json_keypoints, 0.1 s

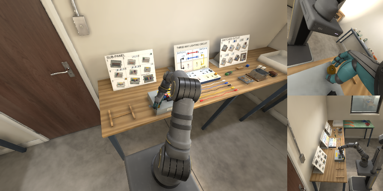R 409 -111 79, 0 0 -100, -50 87 0, 34, tips 13 16 104, 20 62 105, 5 63 105. Base. Camera 15 133 681, 64 -22 -74, -32 -95 0
{"arm": {"points": [408.8, -110.3, 198.5, 422.5, -133.9, 78.6, 395.7, -87.3, 78.4], "thumb": [12.8, 16.1, 104.2], "index": [20.0, 62.4, 105.5], "middle": [5.1, 62.6, 104.9]}, "base": [0.0, 0.0, 0.000]}

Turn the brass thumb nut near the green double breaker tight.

{"arm": {"points": [408.8, -110.4, 198.5, 420.9, -131.3, 78.6, 397.2, -90.0, 78.4], "thumb": [12.8, 20.6, 104.2], "index": [20.0, 56.4, 105.5], "middle": [5.1, 57.6, 104.9]}, "base": [0.0, 0.1, 0.000]}
